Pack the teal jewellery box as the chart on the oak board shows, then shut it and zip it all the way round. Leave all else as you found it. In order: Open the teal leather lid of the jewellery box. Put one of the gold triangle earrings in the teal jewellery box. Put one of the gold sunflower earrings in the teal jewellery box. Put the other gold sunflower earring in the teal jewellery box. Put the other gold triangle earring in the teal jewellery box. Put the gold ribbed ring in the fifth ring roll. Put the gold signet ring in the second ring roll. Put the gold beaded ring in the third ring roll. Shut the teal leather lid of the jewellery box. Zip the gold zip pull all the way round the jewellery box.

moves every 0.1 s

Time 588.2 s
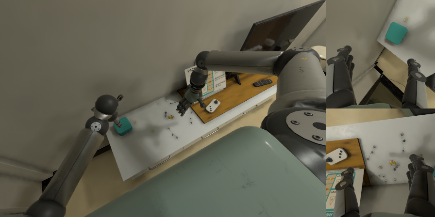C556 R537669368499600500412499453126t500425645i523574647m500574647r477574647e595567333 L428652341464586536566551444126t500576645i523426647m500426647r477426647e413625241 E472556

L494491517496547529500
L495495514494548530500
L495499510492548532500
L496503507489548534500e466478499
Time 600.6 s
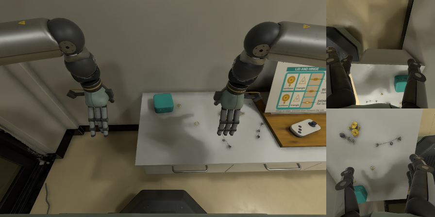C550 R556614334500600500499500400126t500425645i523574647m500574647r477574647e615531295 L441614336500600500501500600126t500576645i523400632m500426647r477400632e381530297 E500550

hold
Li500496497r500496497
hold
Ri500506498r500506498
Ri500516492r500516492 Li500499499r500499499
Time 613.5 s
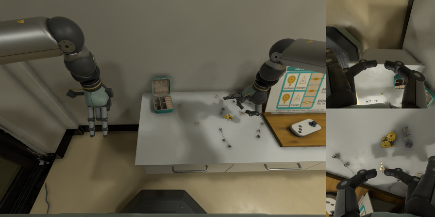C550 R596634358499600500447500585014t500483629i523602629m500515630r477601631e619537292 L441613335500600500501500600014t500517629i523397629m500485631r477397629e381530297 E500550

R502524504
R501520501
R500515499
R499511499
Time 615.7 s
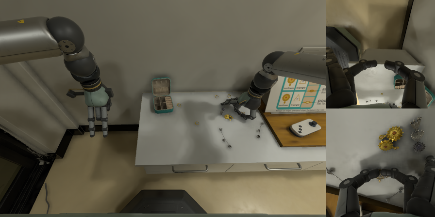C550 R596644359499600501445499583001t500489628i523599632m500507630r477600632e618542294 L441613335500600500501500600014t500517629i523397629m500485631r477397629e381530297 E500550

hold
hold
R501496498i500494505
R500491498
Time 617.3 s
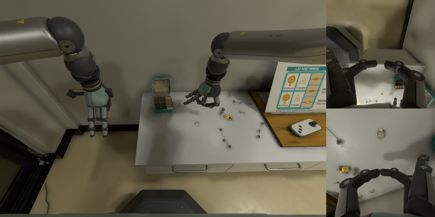C550 R544630363500600500408500538000t500489629i523590639m500507631r477595636e593531310 L441614335500600500501500600014t500517629i523397629m500485631r477397629e381530297 E500550

R446496504500483501500e459497516
R447496503500483500500
R448496503501483500500
R448497503501483500500
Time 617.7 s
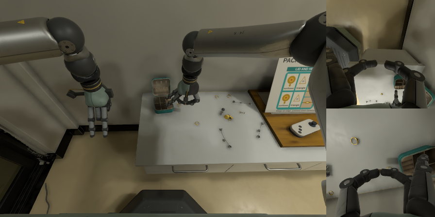C550 R521629364500600500401500513000t500489629i523590639m500507630r477595636e575530316 L441614335500600500501500600014t500517629i523397629m500485631r477397629e381530297 E500550

R447498503500483501500
R448499503500484501500
R458501503501486500500e456502502
R467503502501489500500
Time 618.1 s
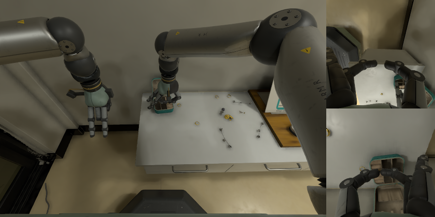C550 R501629366500600500400500490000t500489629i523590639m500507630r477595636e555531319 L441614335500600500501500600014t500517629i523397629m500485631r477397629e381530297 E500550

R483501501
R495500500500498501500
hold
R501500499
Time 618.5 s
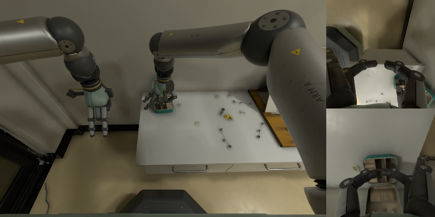C550 R498629366500600500401500487000t500489629i523590639m500507630r477595636e551531319 L441613335500600500501500600014t500517629i523397629m500485631r477397629e381530297 E500550

hold
R501499499
R502499499
hold
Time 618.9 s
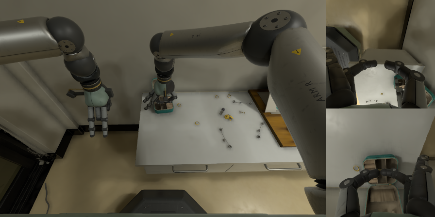C550 R498629366499600500401499487000t500489629i523590639m500507630r477595636e551531319 L441614335500600500501500600014t500517629i523397629m500485631r477397629e381530297 E500550

hold
R501499499
hold
hold
R500506502500500499500
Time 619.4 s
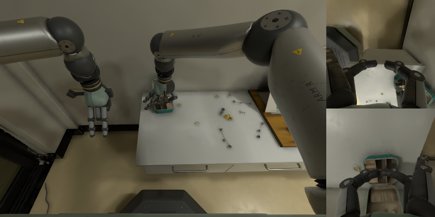C550 R498629366499600500401499487000t500489629i523590639m500507630r477595636e551531319 L441614335500600500501500600014t500517629i523397629m500485631r477397629e381530297 E500550

R500513504
R499514502
R500511500
R501510500
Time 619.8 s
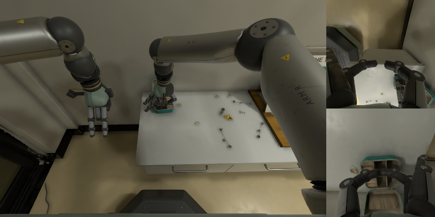C550 R498635367500600500401500487000t500489629i523590639m500507630r477595636e549535319 L441614335500600500501500600014t500517629i523397629m500485631r477397629e381530297 E500550

R501508500t500501500i500504497
R500505499i500502499m500499500r500501500
Rt500499500i500501500m500501500
R501499499
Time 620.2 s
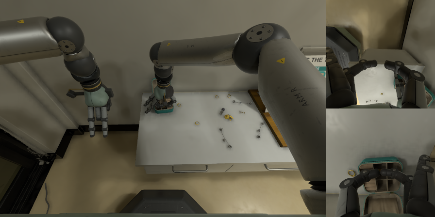C550 R498638367500600500401500487001t500489629i523591639m500507631r477595636e549537320 L441614335500600500501500600014t500517629i523397629m500485631r477397629e381530297 E500550

Rt500498500m500502500r500500501
Rm500502500r500498502
Rt500496500i500504497m500505500r500501499
Ri500506495m500506500r500504496
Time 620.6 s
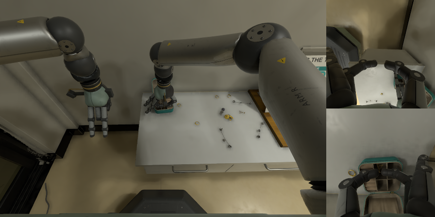C550 R498637367500600500401500487005t500487629i523590640m500509631r477594636e549537320 L441614335500600500501500600014t500517629i523397629m500485631r477397629e381530297 E500550

Ri500509493r500505496
Rt500499500i500507495r500508493
Rm500501500
Ri500504497r500504497
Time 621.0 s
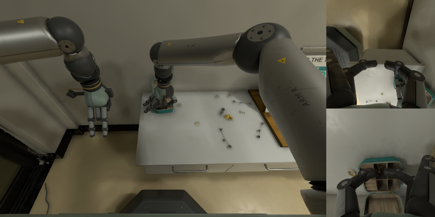C550 R498637367500600500401500487012t500484629i523596635m500514631r477598634e549537320 L441614335500600500501500600014t500517629i523397629m500485631r477397629e381530297 E500550

Ri500505496r500504496
Ri500505496
hold
R500497500
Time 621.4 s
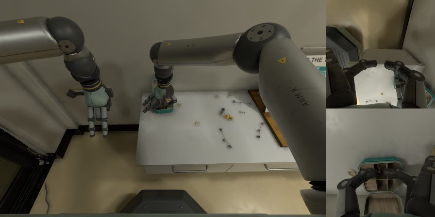C550 R498637367500600500401500487012t500484629i523600631m500514631r477601630e549537320 L441614335500600500501500600014t500517629i523397629m500485631r477397629e381530297 E500550

R500487500
R505476499500502501500t500498500m500502500
R527477496499509504500t500495500i500502498m500505500r500501500
R550485494498517508500t500491501m500509500e567491496
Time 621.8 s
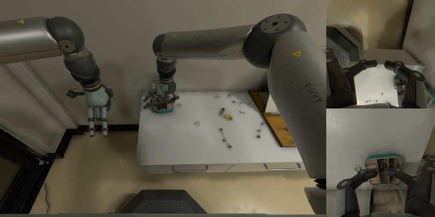C550 R503630367498600500400498493015t500483629i523600631m500516631r477602629e557533319 L441614335500600500501500600014t500517629i523397629m500485631r477397629e381530297 E500550

R563492493496522509500i500502498
R565495492495523510500t500495500i500503497
R565499491494522509500
R565499492494522509500
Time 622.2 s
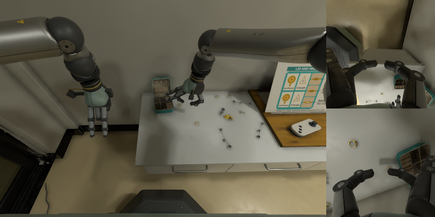C550 R529628363483599497405485526029t500476629i523600631m500523631r477602629e589534313 L441614335500600500501500600014t500517629i523397629m500485631r477397629e381530297 E500550

R564500492493522509500t500499500e555509473
R564501492492521509500i500504497
R564502493491521508500
R564503492490521508500i500502498
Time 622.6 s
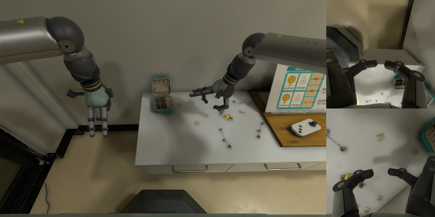C550 R557628361469595493421478557030t500475629i523602630m500523631r477602630e611538300 L441613335500600500501500600014t500517629i523397629m500485631r477397629e381530297 E500550

R564503492490521508500
R562503493490520507500e518507483
R552505493490517506500
R539505495492513504500
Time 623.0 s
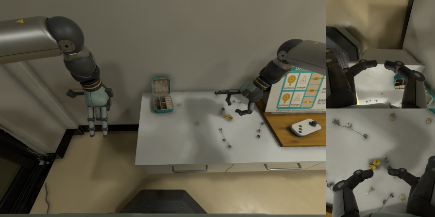C550 R582630357456589491444480580030t500475629i523603629m500523631r477602630e620542292 L441613335500600500501500600014t500517629i523397629m500485631r477397629e381530297 E500550

R521504497496507502500
R507501499
hold
hold
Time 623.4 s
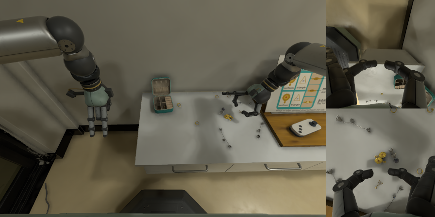C550 R588631357453588490450482585030t500475629i523603629m500523631r477602630e621543291 L441613335500600500501500600014t500517629i523397629m500485631r477397629e381530297 E500550

R499499499
hold
R496505499500497500500
R489515498500491500500
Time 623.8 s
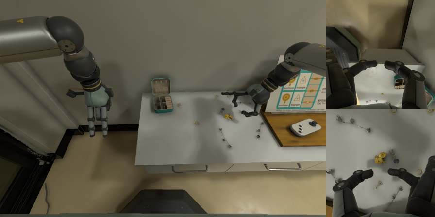C550 R588632357453588490448482584030t500475629i523603629m500523631r477602630e620544292 L441613335500600500501500600014t500517629i523397629m500485631r477397629e381530297 E500550

R486522495500490500500
R487522493500494500500
R492518494
R495514496
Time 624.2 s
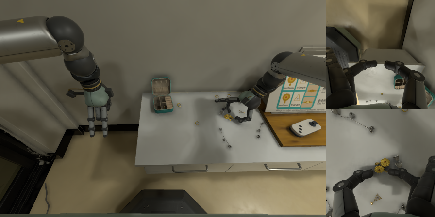C550 R583640355455588485440483578030t500475629i523603629m500523631r477602630e618548295 L441613335500600500501500600014t500517629i523397629m500485631r477397629e381530297 E500550

R498509498
hold
hold
R500501500t500499502
R500499500t500500502m500498500
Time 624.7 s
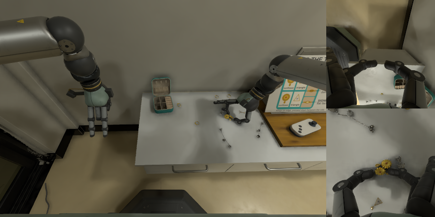C550 R582643354455588485440483578029t500476627i523603629m500523631r477602630e618549295 L441613336500600500501500600014t500517629i523397629m500485631r477397629e381530297 E500550

Rt500504502m500495500
Rt500504501
Rt500504501m500495500
Rt500503500m500495500
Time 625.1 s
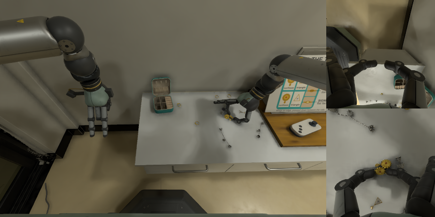C550 R582643354455588485440483578021t500479629i523603629m500519631r477602630e618549295 L441613335500600500501500600014t500517629i523397629m500485631r477397629e381530297 E500550

Rm500495500
Rt500499500m500498499
Rt500500499i500496504m500496498r500498502
Ri500494505m500496497r500494505
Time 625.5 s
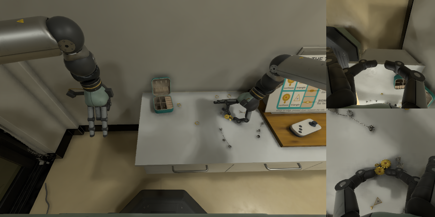C550 R582643354455588485440483578019t500480629i523603629m500516631r477602630e618549295 L441613335500600500501500600014t500517629i523397629m500485631r477397629e381530297 E500550

Rt500503499i500494505m500495498r500494505
Ri500494505r500493505
Ri500494505r500494505
Ri500493505r500493505
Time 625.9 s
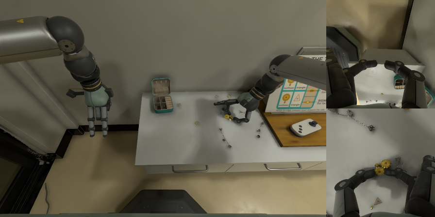C550 R582643354455588485440483578018t500480628i523595635m500515630r477594636e618549295 L441613335500600500501500600014t500517629i523397629m500485631r477397629e381530297 E500550

R500499499i500496503r500493504
R500495500r500498502
R502490501i500498501m500496499
R505482504i500501499m500498500r500507495
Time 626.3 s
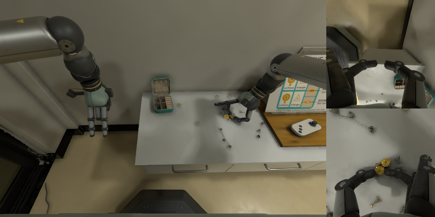C550 R583641355455588485440482578017t500480629i523591639m500515630r477587641e618548295 L441613335500600500501500600014t500517629i523397629m500485631r477397629e381530297 E500550

R504478506501499500500i500502498r500507495
R484479507504494498500i500501499
R463484507507489496500r500506496e490487508
R451488507508486495500e486487512
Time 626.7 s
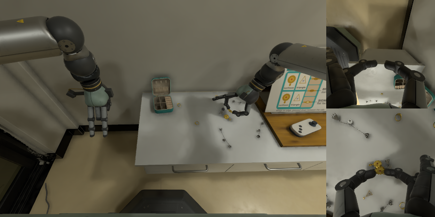C550 R576633358458590486433480572017t500481629i523591638m500515631r477592638e616543296 L441613335500600500501500600014t500517629i523397629m500485631r477397629e381530297 E500550

R448491506508486494500e482490515
R448494505508486494500e478492517
R448494505508486495500
R448495505508485495500
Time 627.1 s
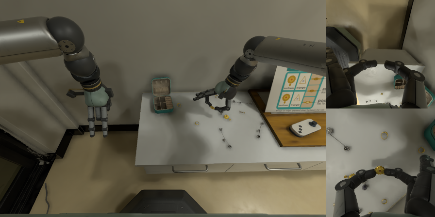C550 R554631360469594489418479553017t500481629i523591638m500515631r477595636e607539303 L441613335500600500501500600014t500517629i523397629m500485631r477397629e381530297 E500550

R448495505507485495500
R448495505507485494500
R449496505506485494500e457490520
R448496504506485494500
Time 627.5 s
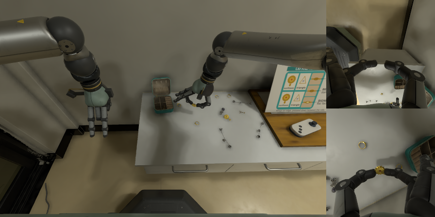C550 R532629363480598493406483531017t500481629i523591638m500515631r477595636e591535312 L441613335500600500501500600014t500517629i523397629m500485631r477397629e381530297 E500550

R448496504506485494500
R448497504505485494500
R449498505504485494500
R448499505504485493500e434497507
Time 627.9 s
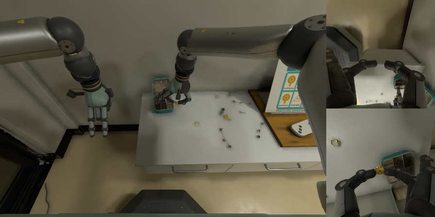C550 R509628365490599496401490508017t500481628i523591638m500515631r477595636e568533318 L441614335500600500501500600014t500517629i523397629m500485631r477397629e381530297 E500550

R450500504504485493500e432498502
R458501503503487495500e443501498
R468503502503490496500
R483502501
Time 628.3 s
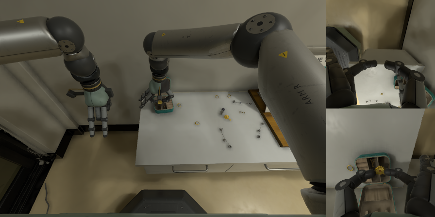C550 R491629367500600500401499488017t500481628i523591638m500515631r477595636e543532318 L441613335500600500501500600014t500517629i523397629m500485631r477397629e381530297 E500550

R495500500
R501499500500500500500
R501499499
hold
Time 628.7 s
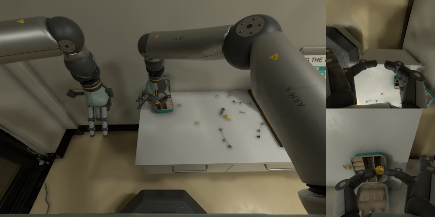C550 R489630367500600500401500487017t500481628i523591638m500515631r477595636e541533318 L441613335500600500501500600014t500517629i523397629m500485631r477397629e381530297 E500550

R501500499
R502505500
R503510500
R502511499
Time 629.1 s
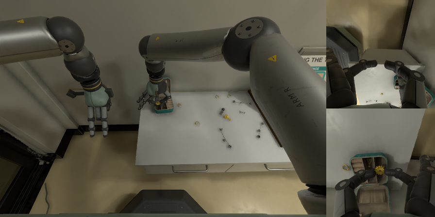C550 R490632367500600500401500487017t500481628i523591638m500515631r477595636e541534318 L441613335500600500501500600014t500517629i523397629m500485631r477397629e381530297 E500550

R501510499
R501509499
R501507499t500501499m500498499
R500504499t500501500m500499500
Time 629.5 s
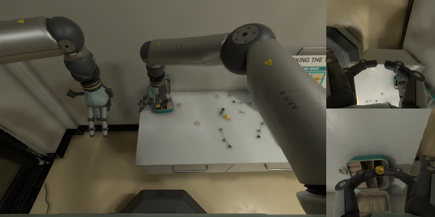C550 R490636367500600500401500487017t500481628i523591638m500515631r477595636e541537319 L441613335500600500501500600014t500517629i523397629m500485631r477397629e381530297 E500550

Rt500499500m500501500
hold
Rt500498500m500502500
Rt500498500m500502500
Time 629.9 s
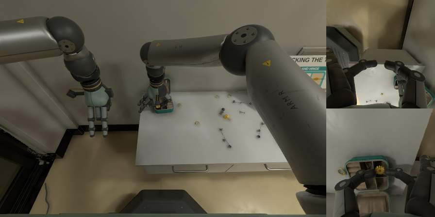C550 R490637367500600500401500487018t500480629i523591638m500516631r477595636e541537319 L441613335500600500501500600014t500517629i523397629m500485631r477397629e381530297 E500550

Rt500496500i500502499m500505500r500501499
Ri500507495m500505500r500504496
Rt500498500i500508494r500506495
Ri500508494r500506495
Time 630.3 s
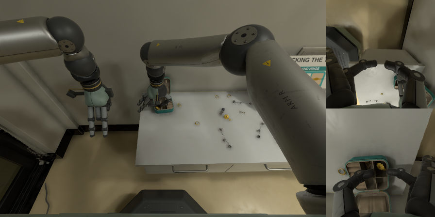C550 R490637367500600500401500487026t500477628i523596635m500521631r477598633e541537319 L441613335500600500501500600014t500517629i523397629m500485631r477397629e381530297 E500550

Ri500506495
Rr500502498
hold
hold
R501487499r500501499
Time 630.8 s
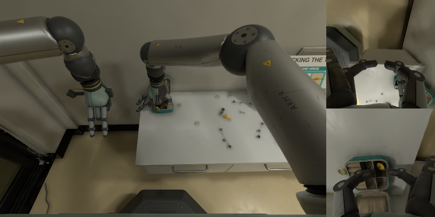C550 R490637367500600500401500487027t500477628i523601631m500521631r477602630e541537319 L441613335500600500501500600014t500517629i523397629m500485631r477397629e381530297 E500550

R504475499501497500500t500499501m500502500
R519476496503482498500
R536486492504466496500m500501500
R545492490504459494500t500499500e533470494
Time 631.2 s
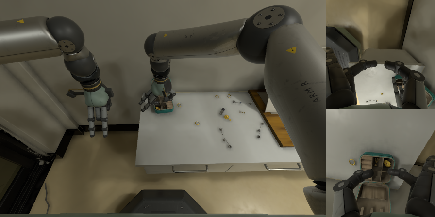C550 R496629366502600503405503469029t500476629i523601631m500523631r477603629e550528318 L441613335500600500501500600014t500517629i523397629m500485631r477397629e381530297 E500550

R546496489503458493500
R546498489503459492500e531483494
R547499489502459491500e534490494
R547499489502459490500e535495494
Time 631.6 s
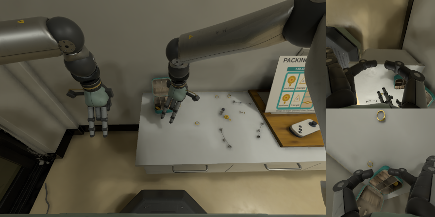C550 R518627361509599513449516415030t500475629i523601631m500523631r477603629e565519314 L441614335500600500501500600014t500517629i523397629m500485631r477397629e381530297 E500550

R546500489501460489500e535499494
R546501490500460487500e535503494
R546501490499459486500e535504493
R545502489499460486500e536506491
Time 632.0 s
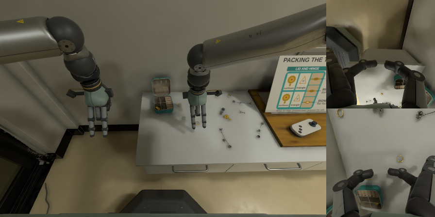C550 R538628357517596522511520403030t500475629i523601631m500523631r477603629e581519311 L441614335500600500501500600014t500517629i523397629m500485631r477397629e381530297 E500550

R546502489498460485500e540510489
R546503489497461484500e537511488
R546503490497461483500
R546503490496462482500e532506484
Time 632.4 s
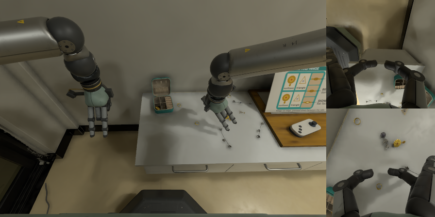C550 R558629353523592531567508426030t500475629i523601631m500523631r477603629e597522305 L441614335500600500501500600014t500517629i523397629m500485631r477397629e381530297 E500550

R544503490496463482500e532509483
R537506491496469484500e527510485
R528506493497476487500e523514488
R515504496498487492500e514512494
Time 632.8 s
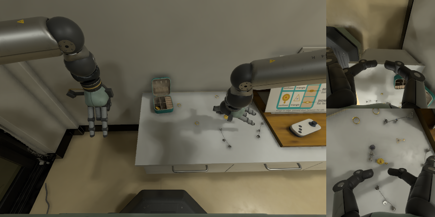C550 R573631350528589537592487462030t500475629i523601631m500523631r477603629e609526298 L441613335500600500501500600014t500517629i523397629m500485631r477397629e381530297 E500550

R506500498
hold
R499499499500500500500
hold
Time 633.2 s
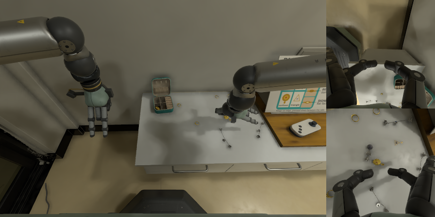C550 R576632349529588538593483469030t500475629i523601631m500523631r477603629e611527297 L441614335500600500501500600014t500517629i523397629m500485631r477397629e381530297 E500550

hold
R500499500
hold
R501505503500499500500
R501516507500498500500e501518505
R502523510500498500500e504526505
